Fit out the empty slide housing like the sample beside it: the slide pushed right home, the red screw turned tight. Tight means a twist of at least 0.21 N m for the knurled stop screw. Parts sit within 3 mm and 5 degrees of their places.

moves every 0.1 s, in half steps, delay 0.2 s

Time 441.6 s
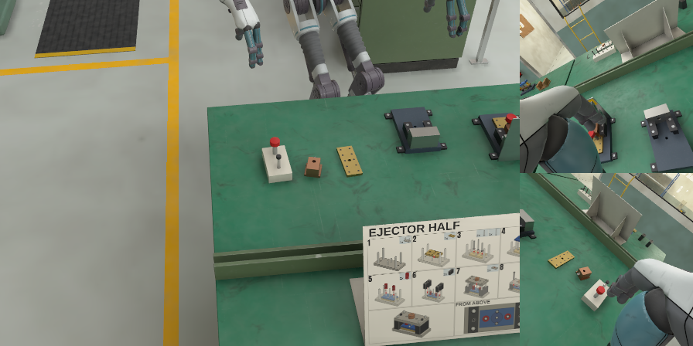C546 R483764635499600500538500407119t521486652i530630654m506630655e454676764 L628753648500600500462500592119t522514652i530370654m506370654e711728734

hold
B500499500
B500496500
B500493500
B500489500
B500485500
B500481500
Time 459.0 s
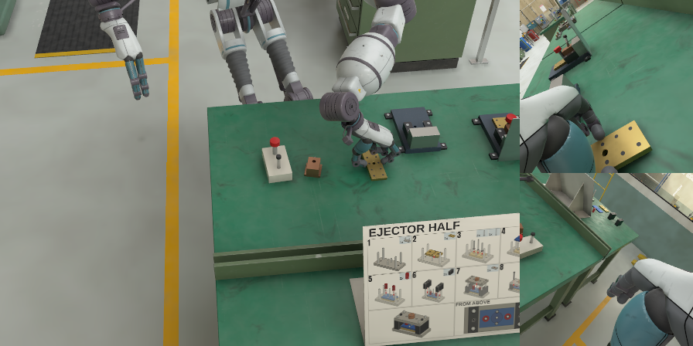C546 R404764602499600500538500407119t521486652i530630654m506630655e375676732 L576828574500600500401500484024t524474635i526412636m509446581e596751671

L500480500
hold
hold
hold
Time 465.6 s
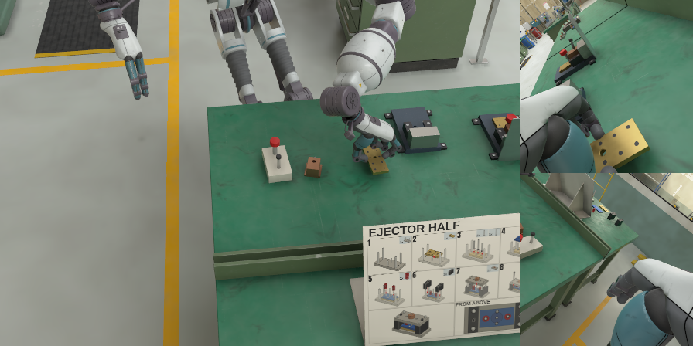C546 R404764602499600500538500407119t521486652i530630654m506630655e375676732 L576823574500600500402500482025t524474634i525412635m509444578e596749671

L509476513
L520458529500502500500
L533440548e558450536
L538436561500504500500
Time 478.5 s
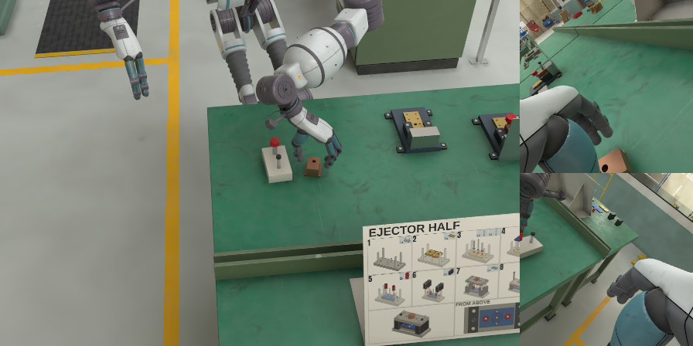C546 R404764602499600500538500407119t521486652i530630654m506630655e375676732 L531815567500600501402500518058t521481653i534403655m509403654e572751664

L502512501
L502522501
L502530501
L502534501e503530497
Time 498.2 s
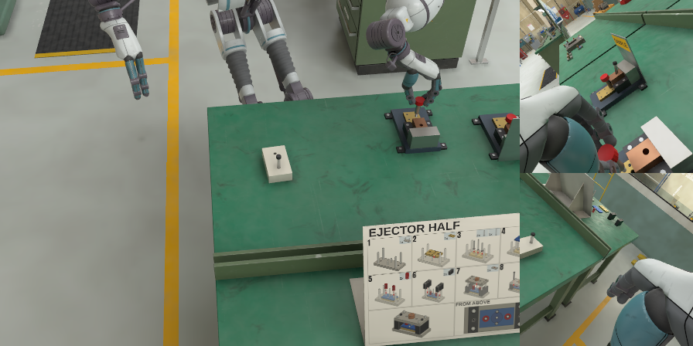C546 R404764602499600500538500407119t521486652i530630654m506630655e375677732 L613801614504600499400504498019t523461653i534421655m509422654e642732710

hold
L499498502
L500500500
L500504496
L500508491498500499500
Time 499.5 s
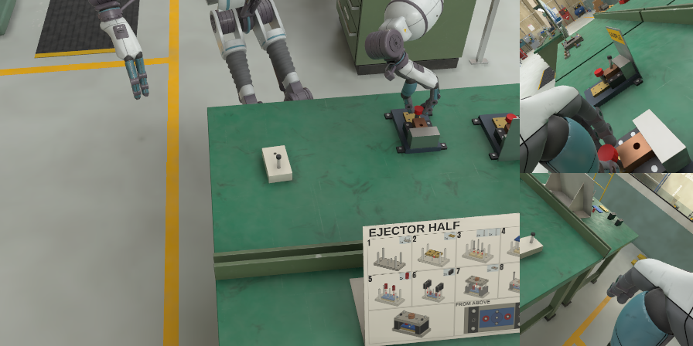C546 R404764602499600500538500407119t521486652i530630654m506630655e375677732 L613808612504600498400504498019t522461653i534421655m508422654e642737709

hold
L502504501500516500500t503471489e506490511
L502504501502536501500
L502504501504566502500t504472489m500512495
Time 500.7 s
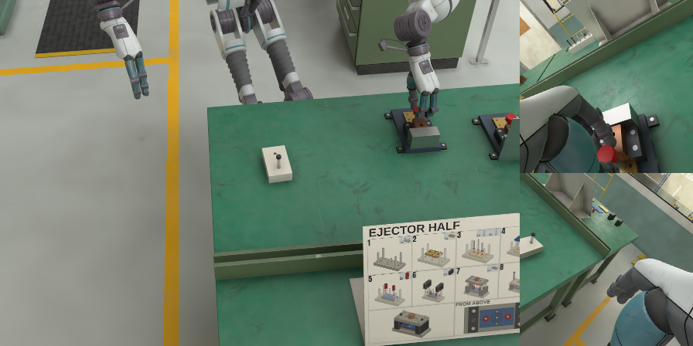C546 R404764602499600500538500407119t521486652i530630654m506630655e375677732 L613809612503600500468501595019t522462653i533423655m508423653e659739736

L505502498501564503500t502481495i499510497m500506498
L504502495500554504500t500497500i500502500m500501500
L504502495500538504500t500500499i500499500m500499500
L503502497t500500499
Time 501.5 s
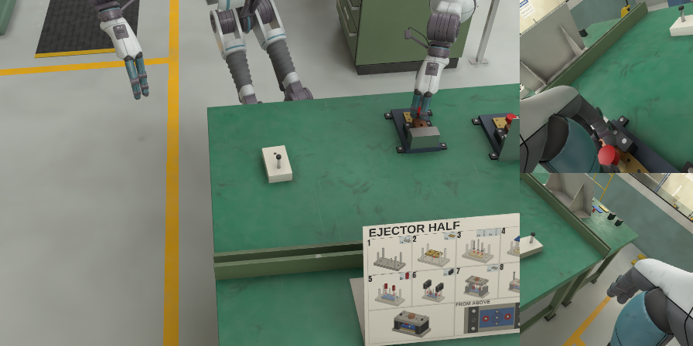C546 R404764602499600500538500407119t521486652i530630654m506630655e375677732 L614809612500600500529500596024t522466653i534421655m508422654e663747742

Lt499507500
Lt499504500i500496500m501496501
Lt500501500
L500498500500494500500
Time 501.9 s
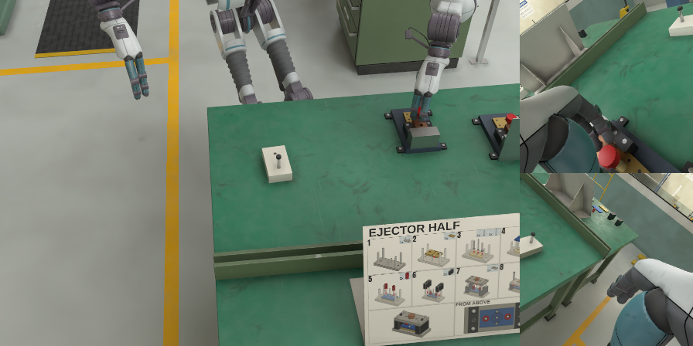C546 R404764602499600500538500407119t521486652i530630654m506630655e375677732 L614809612500600500529500596038t521472653i533412655m508414654e663746742

L498494499500480500500t500499500m500499500
L497492501500462500500
L497496501500446500500
L497500501500436500500
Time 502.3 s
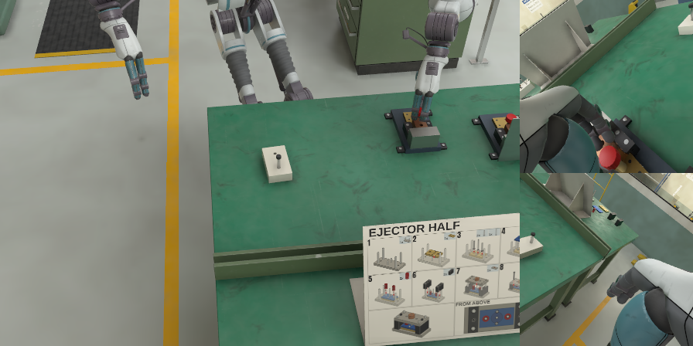C546 R404764602499600500538500407119t521486652i530630654m506630655e375677732 L614808612500600500519500598039t521472653i534413655m509413655e663745742

L498500499500432500500
L498500499501424498500
L500500500501416498500
L498500499501408498500e460472429
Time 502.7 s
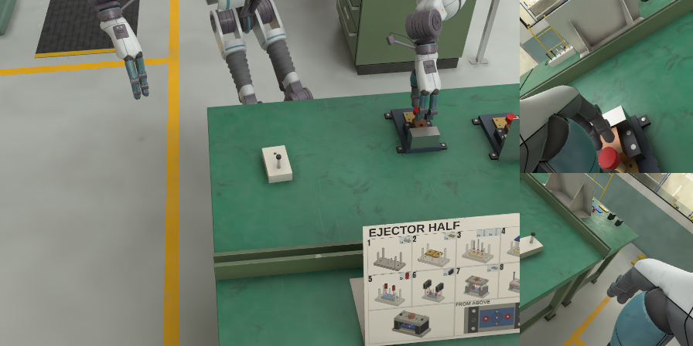C546 R404764602499600500538500407119t521486652i530630654m506630655e375677732 L614808612499600500473500596038t521471653i534413655m509413655e661740740

L498500499501398498500
L499500497503392497500e438476401
L499502497503390497500t500499500i500501500m500501500e433482401
L498502499503408497500t500496500i500505500m500504500
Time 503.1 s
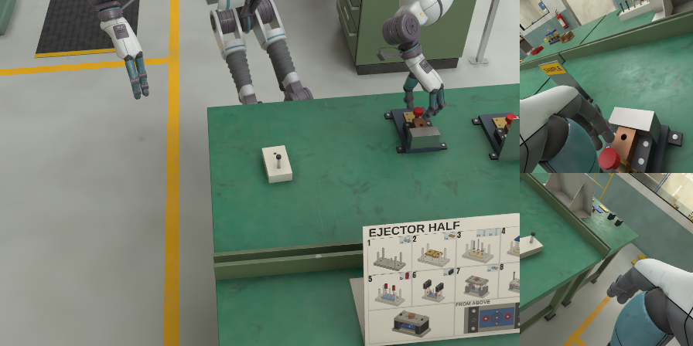C546 R404764602499600500538500407119t521486652i530630654m506630655e375677732 L614808612499600499417499555038t521471653i534413655m509413655e654736727

L498504499503436497500t500492500i500508500m500508500
L500504500503466497500t500490500i500510500m500510500e474500466
L501504503503486499500t500494500i500506500m500506500
L501500503501506498500t500502500i500506500m500506500
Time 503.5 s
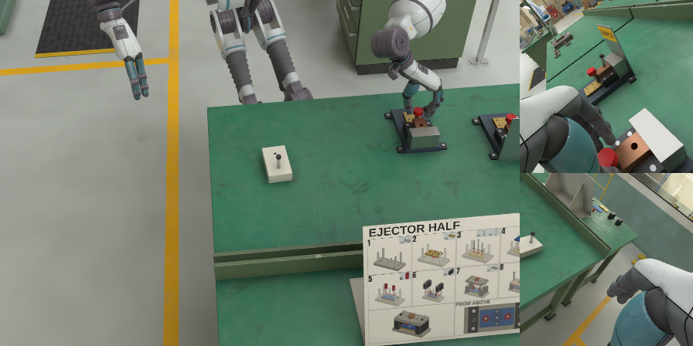C546 R403764602499600500538500407119t521486652i530630654m506630655e375677732 L614808611500600499400500500028t521467653i534419655m509418655e643735711

L502502501501526498500t500492498i499503499m500504498
L502502501500552500500t501479494i499508497m499509496e528496539
L500502500499580502500t503467489i498512495m499512494
L501500503499598502500t503467488i498513495m499513494e556508583
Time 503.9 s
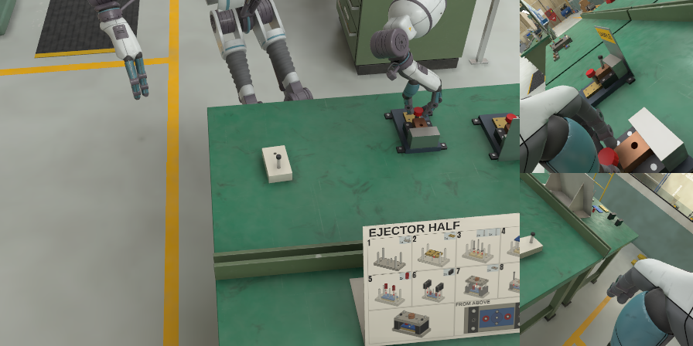C546 R403764602499600500538500407119t521486652i530630654m506630655e375677732 L614808612501600500401501510022t522466654i533424655m509423655e643734711

L504500502500602500500t503466487i498513495m500515493
L504500502499600502500t502467488i498514495e554522589
L504500502499598502500
L504500500497592501500t501468489i497513496e534516569
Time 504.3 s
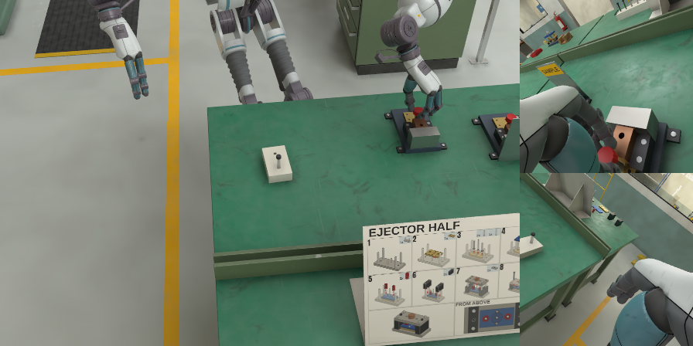C546 R403764602499600500538500407119t521486652i530630654m506630655e375677732 L613809612501600501430500571019t523463653i534425654m509423654e653736726

L504500500497582503500t500470489i497512496m499514494
L504500500498576504500t500471490m499513495e519516540
L505500498499572502500t500472491i498512496m499513495
L505500498499568502500t500473491i498511496m499512495
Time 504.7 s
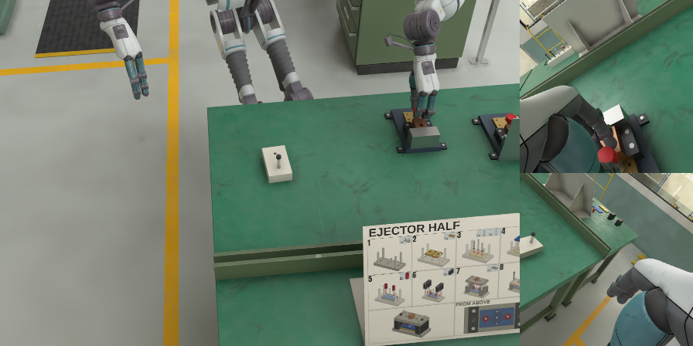C546 R403764602499600500538500407119t521486652i530630654m506630655e375677732 L613809612501600501486499599019t523463653i534425654m509423654e661739739

L505500498499566502500t499474492e507528503
L505500498499566502500t499475492i498510497e502522492
L504500495499568502500
L504500495499568502500t499476492
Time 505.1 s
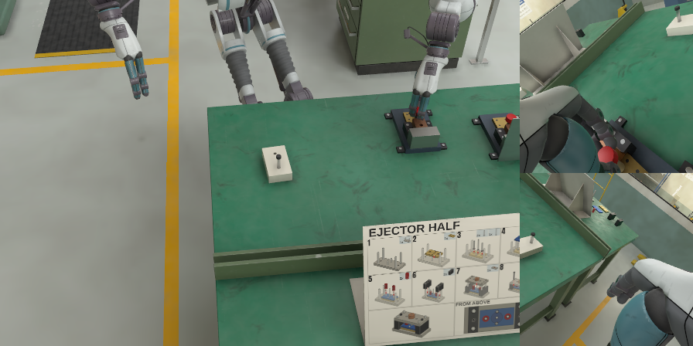C546 R403764602499600499538500407119t521486652i530630654m506630655e375677732 L613809612501600501530499595019t523463653i534425654m509423655e663744742

L504500495500574500500e488540455
L504500495500582500500
L504500495502588501500e468530421
L505500494502594501500
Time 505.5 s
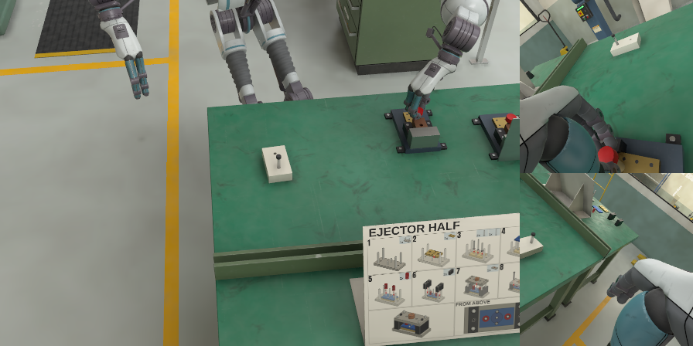C546 R404764602499600499538500407119t521486652i530630654m506630655e375677732 L614809612501600500578500563019t523463653i534424655m509423655e662752736

L503500493500600500500e444516397
L503500495501604498500t497476492i498511496e433504392
L501500494501604498500
L501500494501602498500e424496401
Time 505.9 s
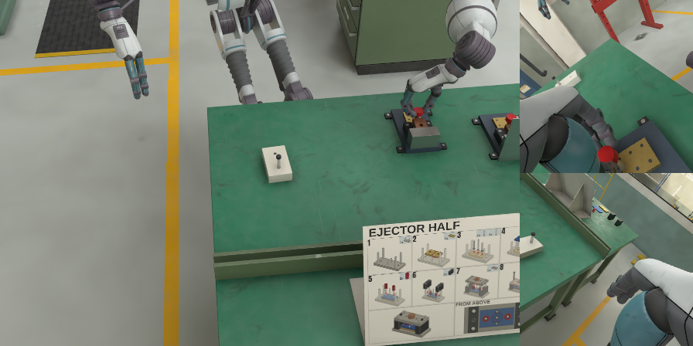C546 R404764602499600499538500407119t521486652i530630654m506630655e375677732 L614809612499600499600501498019t523463653i534424655m509422655e654758719

L501498494502594496500t498484496i498508498m499509497
L498498495502572496500t500496499i499502499m500503499e444484439
L498498495501546498500t500501500i499500500m500501500e464482464
L500500496501522498500t500501500i500499500m501500500
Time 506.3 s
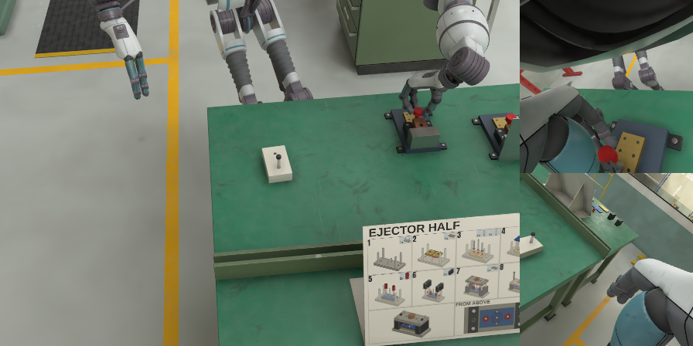C546 R404764602499600500538500407119t521486652i530630654m506630655e375677732 L614809612499600500575500434020t523462653i534424655m509421655e640758701

Lt499501500m500500499
Lt500501500m500499500
L501500498t500504499i500498499m500496499
Lt499507499i499492499m500493499
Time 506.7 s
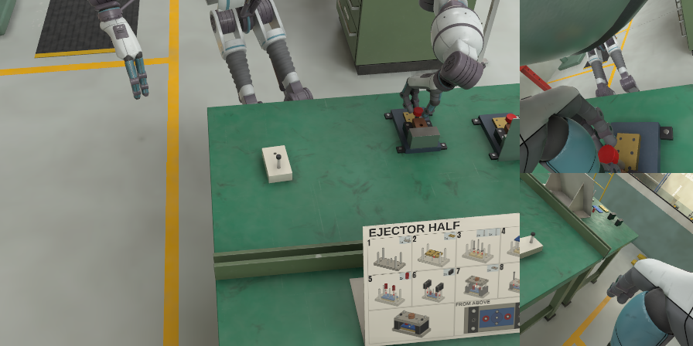C546 R403764602499600500538500407119t521486652i530630654m506630655e375677732 L614809612499600500565501424024t523464653i535421655m509420655e635756696

Lt499507500i499490499m500491499
Lt499504501m500495500
L500498500500496500500i500498500m500499500
L499498502500482500500
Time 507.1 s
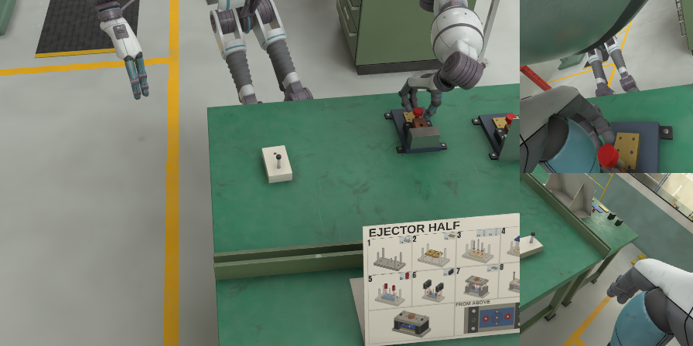C546 R404764602499600500538500407119t521486652i530630654m506630655e375677732 L614809611500600500565500424038t522471653i534412654m509412654e635755696

L500498504500460500500i500502501e528498530
L501498503500432500500
L502496501499410502500i500501500e562498575
L502500501499398502500
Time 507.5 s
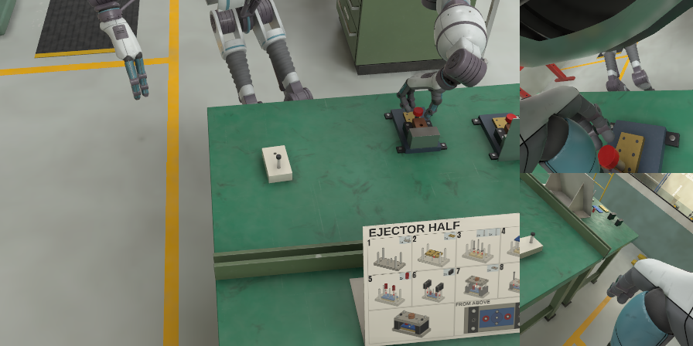C546 R403764602499600500538500407119t521486652i530630654m506630655e375677732 L614808612501600500579500439039t522472654i534412655m509412654e638755699

L502498501497396501500e572494602
L499500502497398503500
L499498502497400503500e558484604
L499498502497404503500
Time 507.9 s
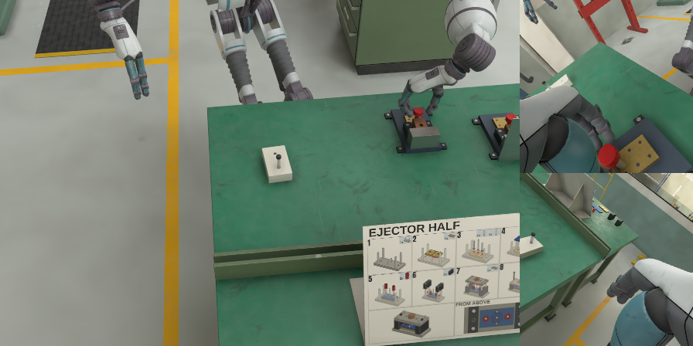C546 R404764602499600500538500407119t521486652i530630654m506630655e375677732 L614808612502600501600498507039t522472654i534413654m509412654e651755715

L498498499497410503500e534466579
L498500499497418503500
L497498501497426503500
L499500502497432501500e506452540
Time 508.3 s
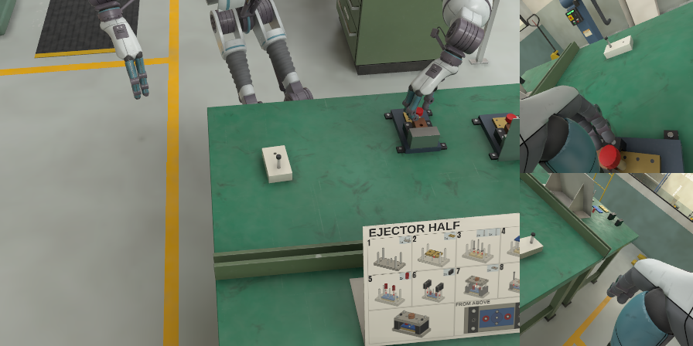C546 R404764602499600500538500407119t521486652i530630654m506630655e375677732 L614808612501600501573498569039t522472654i534413654m509412654e660750733

L499500502497434501500
L498498499498436499500
L497500501498436499500e495472506
L498500499498434499500e500506496
